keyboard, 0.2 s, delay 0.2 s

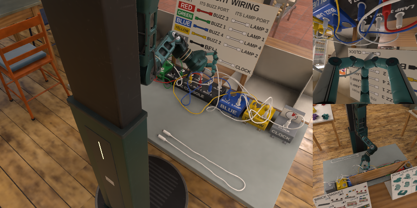R 263 604 857, 82 45 36, -20 -36 91, 1, tips 0 -10 137, 5 3 134, -9 5 137. Base. Camera 781, 0 70 71, 100 -1 0

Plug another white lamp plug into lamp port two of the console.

> a12 w14 k5 q6 l2 x1
